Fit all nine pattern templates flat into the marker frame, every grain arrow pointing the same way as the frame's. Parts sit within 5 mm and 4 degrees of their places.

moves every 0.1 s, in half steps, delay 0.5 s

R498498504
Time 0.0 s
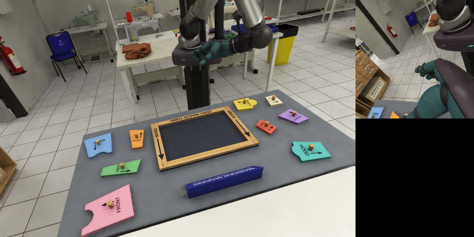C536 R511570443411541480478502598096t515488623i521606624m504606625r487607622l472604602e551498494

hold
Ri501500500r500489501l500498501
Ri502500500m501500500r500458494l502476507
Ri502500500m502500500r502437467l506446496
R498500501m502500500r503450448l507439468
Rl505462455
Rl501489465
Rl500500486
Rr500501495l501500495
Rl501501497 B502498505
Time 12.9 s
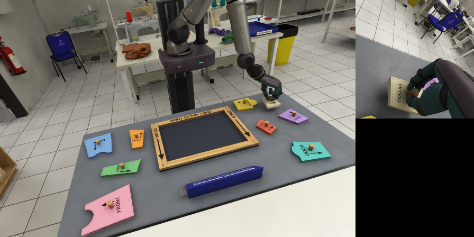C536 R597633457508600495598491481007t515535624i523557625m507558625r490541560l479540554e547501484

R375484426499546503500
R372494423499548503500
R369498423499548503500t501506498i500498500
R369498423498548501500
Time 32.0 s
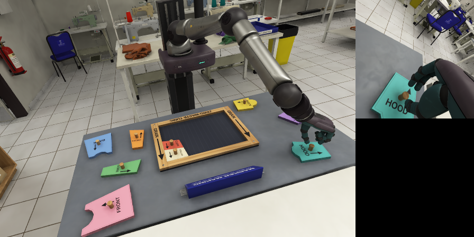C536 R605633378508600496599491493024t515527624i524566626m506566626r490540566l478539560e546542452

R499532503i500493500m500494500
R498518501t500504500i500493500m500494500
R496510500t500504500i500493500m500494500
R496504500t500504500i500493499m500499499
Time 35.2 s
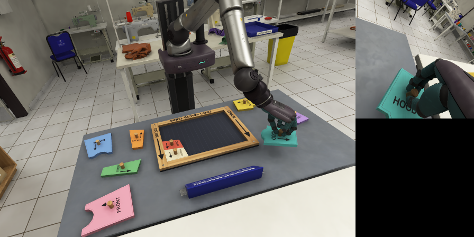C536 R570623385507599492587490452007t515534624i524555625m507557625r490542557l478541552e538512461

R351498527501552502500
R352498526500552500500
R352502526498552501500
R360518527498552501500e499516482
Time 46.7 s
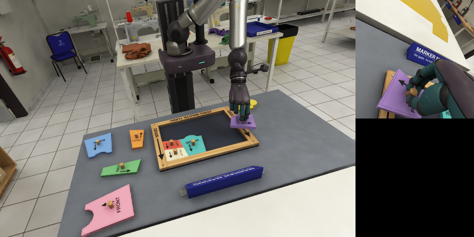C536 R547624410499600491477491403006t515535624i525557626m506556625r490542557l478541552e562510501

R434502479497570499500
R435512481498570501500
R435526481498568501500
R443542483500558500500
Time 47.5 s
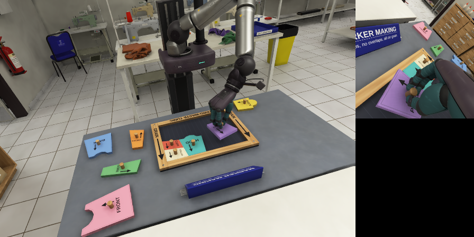C536 R525626403492599494411490455006t515535624i525557626m506556625r490542557l478541552e566523490

hold
hold
hold
hold
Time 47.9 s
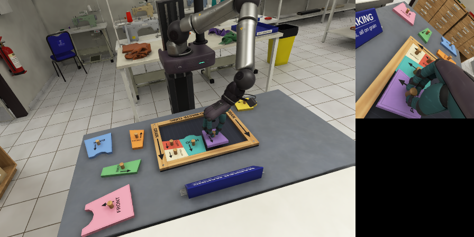C536 R519634401491599495404490473006t515535624i525557626m506556625r490542557l478541552e566532482

R498504501502500496500
R498512501504500495500
R496516500
R495518499
R492514495
R492510491
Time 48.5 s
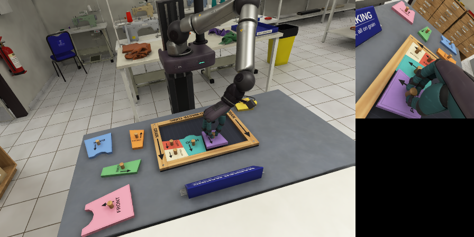C536 R519635401491599495404490474006t515535624i525557626m506556625r490542557l478541552e566532482

R492506491
R494504494
hold
hold
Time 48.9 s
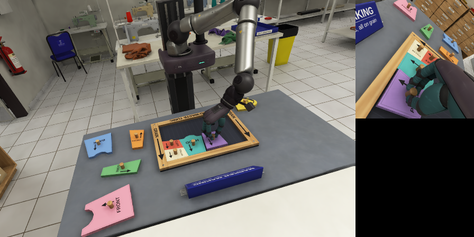C536 R519638401493600497404492473006t515535624i525557626m506556625r490542557l478541552e565533479

Rt501504499i499497499m500499500
Rt501500500i500501500m500500501
R497498499t500498500i500502500m500502500
R496492500t500496500i500505500m500505500
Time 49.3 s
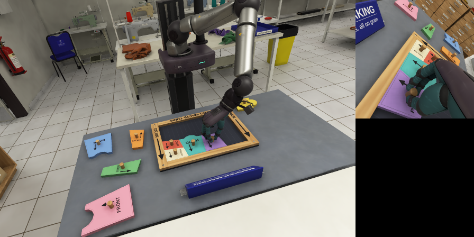C536 R518639400493600497404492474006t515535624i525556626m506555625r490542557l478541552e565534478

R491466501500502500500t501493500i500509500m500510500r500500502l500499502
R478440506499504498500t501493500m500509500r500499504l500499504
R440430517487512494500t500496499i499505500m500505500l500499503
R398436529474518488500t500500499r501497504l501499505
R364460538461524486500t500502500r500498504l501499504
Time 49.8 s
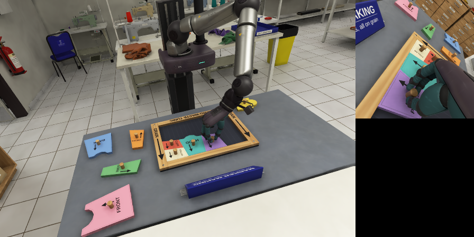C536 R518639399493600497404492473011t514532625i525558625m506558625r490542557l478541552e565534478

R348480543456526485500r500499503
R343494542465528493500r500500502l500500502
R345496538482530497500r500500502
R346498535495532503500r500501502
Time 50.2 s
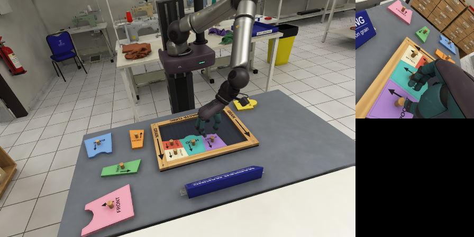C536 R509628401496599491402494480025t515526624i524566625m506566625r490541561l478540556e562525480

R346500535502532503500
R346500535516534504500
R348500531532534502500e403500402
R351506527546534498500
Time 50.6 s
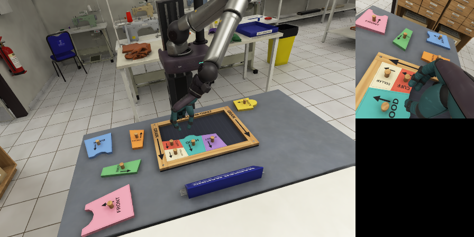C536 R483626408498596471400497497023t515528624i524566625m506566625r490539565l478539559e557521475

R360516524549532496500
R389530521539526495500
R423538516521518496500
R460530510
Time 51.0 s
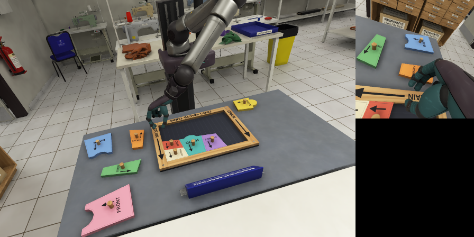C536 R456626414491598480402495517023t515528624i524566625m506566625r490540566l478539560e544521460

hold
R497504502500500500500
hold
hold
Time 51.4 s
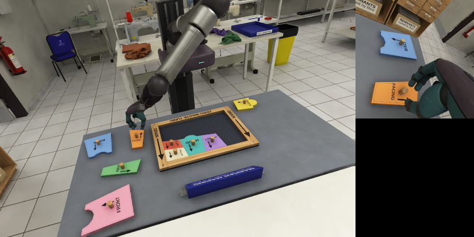C536 R436631419493600505405492531023t515528624i524566625m506566625r490540566l478539560e526526445

R501520502
R503538501t500505500i500495500m500496500
R503546501
R500536500t500505500i500495500m500496500
R500522500t500505500i500494500m500496500
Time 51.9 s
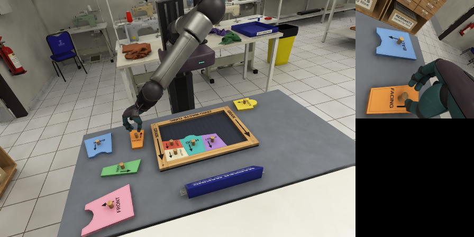C536 R434633419493600506406492533023t515528624i524566625m506566625r490540566l478539560e524528443

R498512501t500505500i500494500m500496500
Rt500505500i500494500m500495500
R499502503t500500499i500499499m500495500
Rt500504499i499497499m500499500
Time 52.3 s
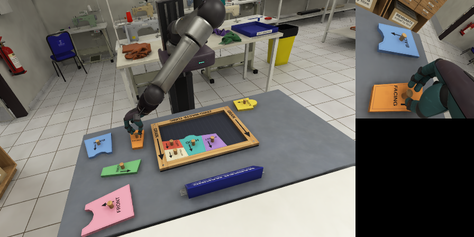C536 R434639419493600506406491533015t515532625i524562626m506562625r490540566l478539560e524533441

R499498503t501509497i499496498m500498498r500500497l501500498
R498490501t501509498m500499498
R498480501t500507498r500500497l501500497
R498464501m500497499r500500497
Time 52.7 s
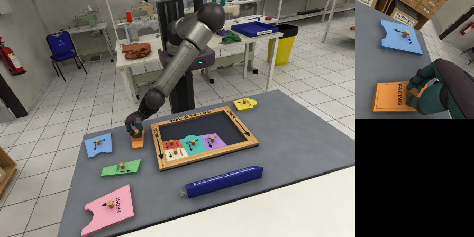C536 R434641419493600506406491532007t515535625i524557626m506558626r490540566l478539560e524534441

R499454503r500500497l500500498
R501462502t501507498r500500497l500500498
Ri499495499r500500497l500501498
Rm500496498l501501498
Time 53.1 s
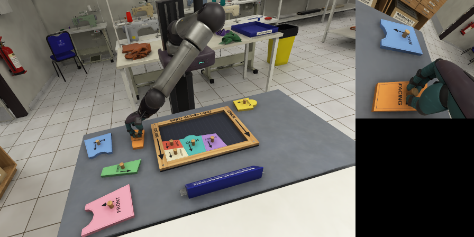C536 R434640419493600506406492533006t515537624i524557625m506559625r490540564l479539558e524533441

Rr500501498l501501498
hold
R498496501500498500500
R501480502500490500500r499501499l499501499
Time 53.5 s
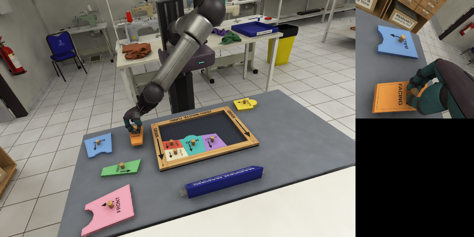C536 R434634419493600506406492532006t515537624i524557625m506559625r490540560l479539555e525529443

R507460503500478500500
R515452505499460498500
R522456505497444499500r500501499
R526468505497434499500
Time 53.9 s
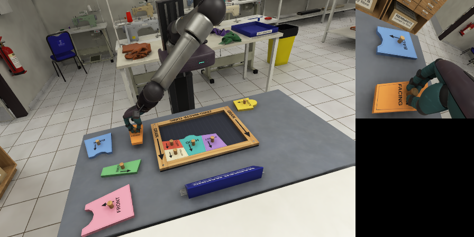C536 R434634419493600506406492532006t515536624i524556626m507558625r490541558l479540553e525529443

R528478504497430499500
R528488504497428499500
R526494505498428497500
R526498505498428497500
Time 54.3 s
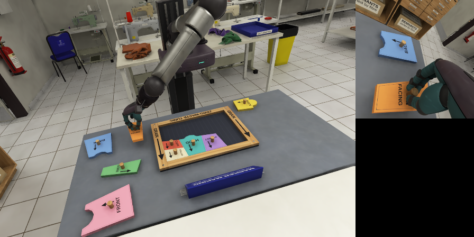C536 R436628419493600505402492517006t515536624i524556626m507558625r490542557l478541552e527520449

R526500505498428497500
R526500505496428498500e442464505
R526498505498428497500e438470502
R526498505498428497500t502508497e432474499
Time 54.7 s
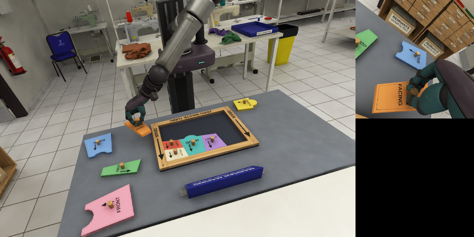C536 R441624419492600500404492475006t515536624i524556626m507558625r490542557l478541552e526510454

R525498503498428497500e428478497
R525500503500428496500e429484494
R525500503500428496500
R526500505500428496500
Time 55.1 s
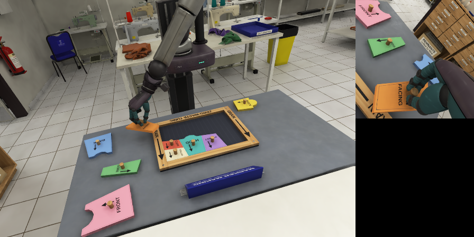C536 R445624420494600496424493436006t515536624i524556626m507558625r490542557l478541552e516503456

R525498506500428496500
R524498504500428496500
R524498504501428497500e458510488
R523500503501428497500e467516485
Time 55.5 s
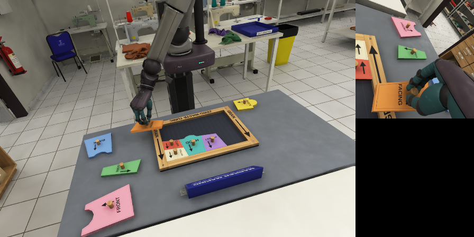C536 R450624420498600494458494409006t516536624i524556626m507558625r490542557l478541552e504500455

R525500503502428496500e474518483
R525500503502428496500e478520483
R525498503502428496500
R525498503502428499500
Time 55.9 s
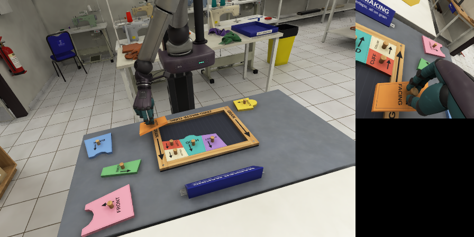C536 R455624420503600494501494400006t516536624i524556626m507558625r490542557l478541552e495500454

R525500503502428499500
R525504503503428498500
R525510503503428498500
R525518503503430498500
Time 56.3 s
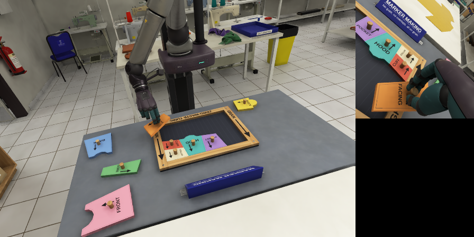C536 R460624421506600497544495410006t516536624i524556626m507558625r490542557l478541552e491503451

R525528503502434499500
R521540504502446499500
R515546502502460499500
R508534502
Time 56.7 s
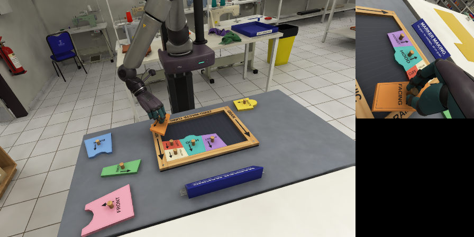C536 R464625421507600502578496438006t516536624i524556626m507558625r490542557l478541552e490507448

hold
R501502502500498500500
hold
Rt501507498i499495498
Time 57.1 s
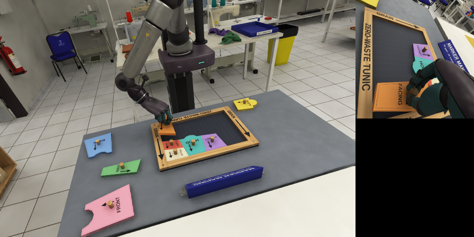C536 R469630421506600505596496471006t516536624i524556626m507558625r490542557l478541552e490515443

hold
R497500499501494497500
R495502499501490497500
R496506498
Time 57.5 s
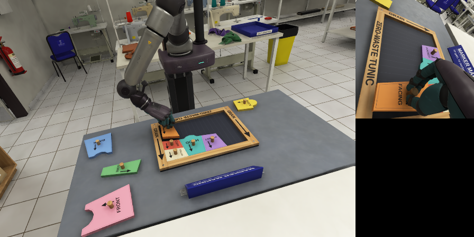C536 R469633421506600506597496477006t516536624i524556626m507558625r490542557l478541552e490516442

R496510498
R500514500502498499500
R499514498
R499510494
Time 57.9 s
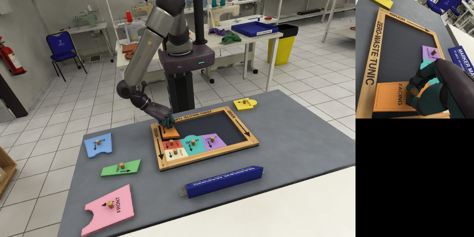C536 R469634421506600507598495480006t516536624i524556626m507558625r490542557l478541552e490517441

R497506490498500501500
R496506493495500499500
R496506500490500499500
R495508503486500497500
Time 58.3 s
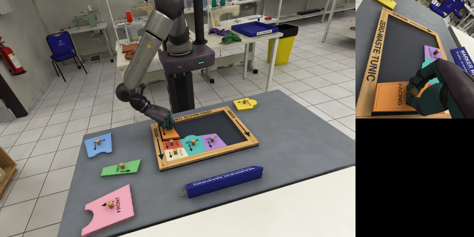C536 R469636420507599508598495482006t516536624i524556626m507558625r490542557l478541552e489520440

R496510505486500497500
R495510503
hold
R497502499
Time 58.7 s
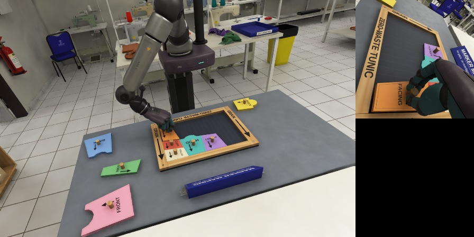C536 R468637419507600506598494483006t516536624i524556626m507558625r490542557l478541552e488521440

hold
hold
Rt500503499i499497499m500499499
Rt499500500i500499500m500500501
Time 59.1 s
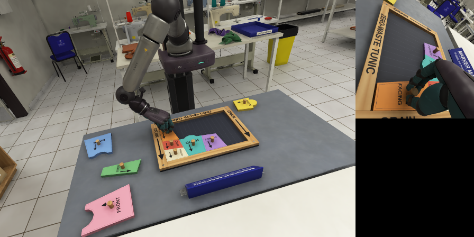C536 R468639419509600500598491483006t516536624i524556626m507558625r490542557l478541552e486521440

R498498501t500498500i500502500m500502500
R497492499t500496500i500504500m500504500
R494470501500502500500t500492500i501510500m500508500r500500502l500500502
R484446500497506499500t499494500i500509499m500506500r500499504l501498503
R449432501490516499500i499507499m500503500l500499503
R412434497479528496500i498501499r500497504l501498503
R380456498466538495500i499498500r500498504l501499503
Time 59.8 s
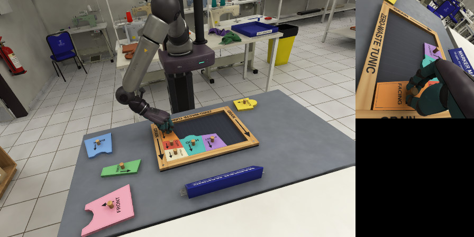C536 R467639419509600500598491483009t516535624i525559626m507559625r490542557l478541552e486521440

R366478499459542494500l501499503
R360494496465544496500r500500502
R358498493477544497500r500500502l500500502
R357500491489544497500
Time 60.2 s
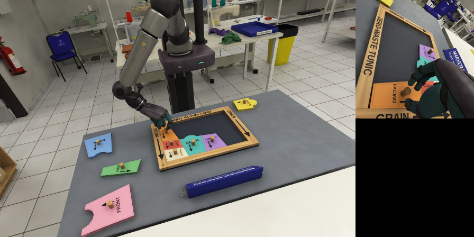C536 R462630419509600496597491478024t515529624i525568625m507566625r490541560l478540555e482515444

R357500491498544497500r500501501
R356500489511542495500
R356500487525540494500
R360506485532540495500
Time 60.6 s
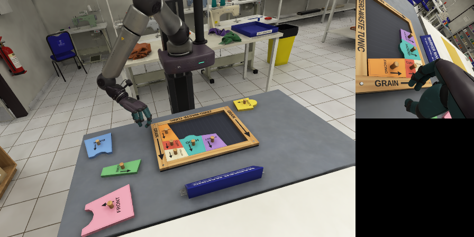C536 R439626417507596473588481457023t515528624i524566625m507566625r490539564l479539558e464516448

R370516486535538495500
R400530490524530497500
R434536496513520499500
R468528498
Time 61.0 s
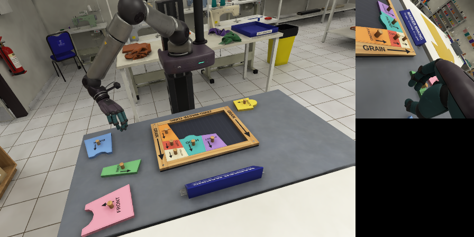C536 R413626415503596473573479435023t515528624i524566625m507566625r490540566l478539559e451523450

R488514500501504502500
hold
hold
hold
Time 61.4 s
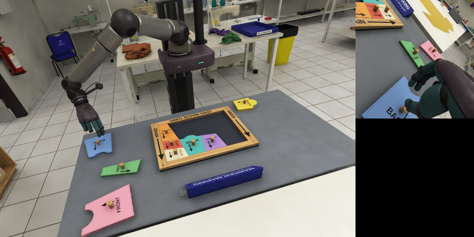C536 R391630414503599490558490419023t515528624i524566625m507566625r490540566l478539559e442534450

hold
hold
R504496502
hold
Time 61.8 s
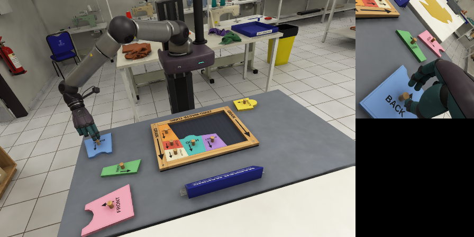C536 R389633414502600491555491417023t515528624i524566625m507566625r490540566l478539559e441536451

hold
R502498503
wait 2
R499518503
R498536501498502501500t500504500i500496500m500496500
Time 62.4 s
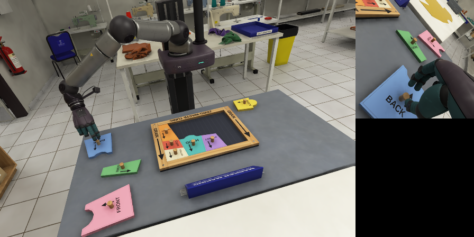C536 R389633414502600491555491417023t515528624i524566625m507566625r490540566l478539559e442535450

R499544503
R501534502t500504500i500496500m500496500
R501518502t500504500i500496500m500496500
R501510502i500496500m500496500
Rt500504500i500495500m500501500
R502502503t500504500i500495500
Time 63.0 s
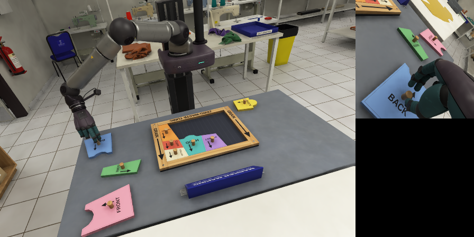C536 R388638414502600490555491417017t515531624i524563625m507563625r490540566l478539559e440539450

R502502503t500502500i500499500
R501502502t500503499i499498499m500496499
R501500502r500500498l501501498
R501496502t500503498i499498499r500500497
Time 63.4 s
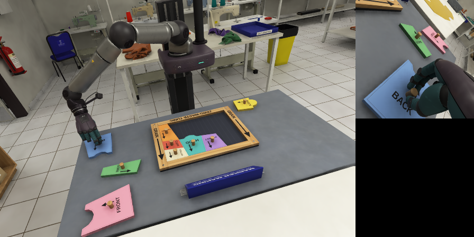C536 R388641414502600490555491417010t515535624i524559625m507560625r490540566l478539559e440540450

R501488502t500505498i499497499r500500497l501500497
R501478502r500500497l500500498
R501462502l500500498
R501452502t501505499r500501498l500501498
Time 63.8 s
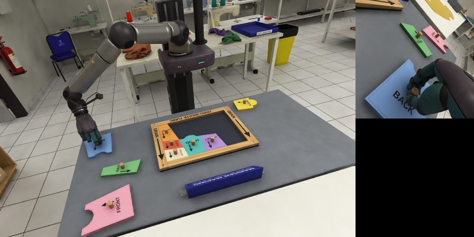C536 R388641414502600490555491417008t515536624i524557625m507560625r490540565l479539559e440541450

R502460503r500501498
Rt501506498m499497499l500501498
Rt501507498m499496499r500501498
Ri500497499r500501498l500501498
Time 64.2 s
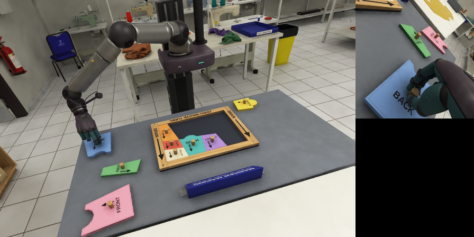C536 R388638414502599490555491417007t515536624i523557625m507560625r490540562l479540556e440539450

Rr500501498
R504494502
R515476505r499501499l500500499
R535454507
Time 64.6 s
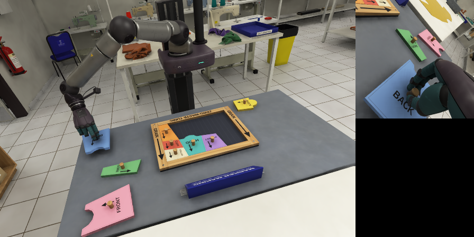C536 R389633414502600490555491417007t515536624i523557625m506559625r490541559l478541554e441536450

R573446512
R612450519503500501500
R641468524503502501500
R654482526503502501500
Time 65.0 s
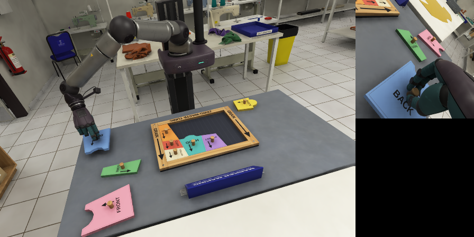C536 R389633414502600490555491417006t516537624i524557625m506559625r490542557l478542552e442535450

R658494528503502501500
R658498528
R658498528504502500500
R658498528
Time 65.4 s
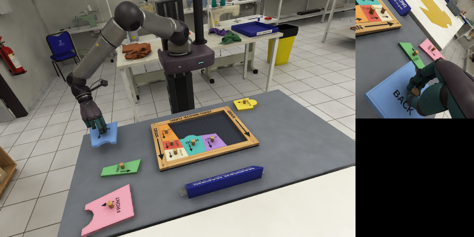C536 R406624416501600491554492416006t516537624i524557625m506559625r490543557l478542552e455521448

R658498526503502501500e601448523
R657498527503502501500t499506498m500496498r500500499
R657498527
R655500528503500501500
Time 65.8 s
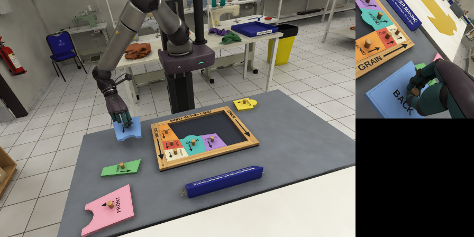C536 R433624420500600492553493415006t516537624i524557625m506559625r490543557l478542552e473509449

R652512527503500501500
R639528525503502501500e580494517
R606544520503502501500e565520491
R567550513e547538474
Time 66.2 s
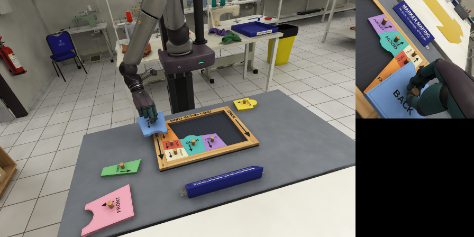C536 R461624424500600494552495415006t515537624i524556625m506559625r490543557l478542552e490500454

R530536507
R512518504
hold
hold
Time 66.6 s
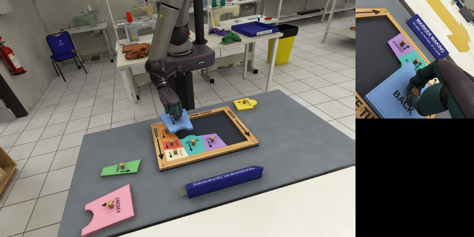C536 R486628428499600496551497414006t515537624i524556625m506559625r490542557l478542551e504498457

hold
hold
hold
R496498500
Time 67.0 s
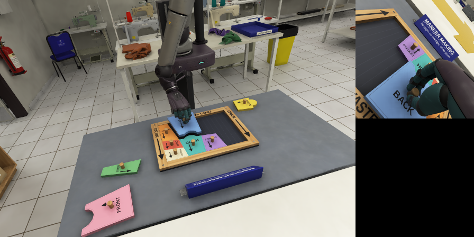C536 R490633429499600496551497414006t515537624i524556625m506559625r490542557l478542551e507502454

hold
hold
hold
R498500501
hold
